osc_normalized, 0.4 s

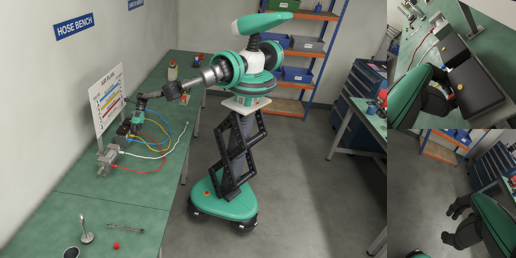R 336 -263 171, -1 0 -100, 4 -100 0, 32, tips 15 23 125, 24 70 125, 6 70 125, -10 40 66, -21 39 60. L 407 544 62, 5 1 -100, 61 -79 2, 12, tips 14 -34 124, 23 -60 125, 6 -60 125, -10 -43 56, -22 -42 51. Base. Camera -775 1231 992, 58 -60 -56, -69 -72 6

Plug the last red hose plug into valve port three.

[0.000, 0.000, 0.000, 0.000, 0.000, 0.000, 0.33, 0.000, 0.000, 0.000, 0.000, 0.000, 0.000, 0.000, 0.000, 0.000, 0.000, 0.000, 0.000, 0.000, 0.000, 0.000, -0.051, -0.034, -0.015, -0.050, 0.053, 0.039, 0.50, 0.009, 0.049, 0.002, 0.001, -0.052, 0.000, -0.001, -0.041, 0.004, 0.001, -0.003, 0.021, -0.002, 0.006, 0.007, 0.000, 0.000, 0.000]
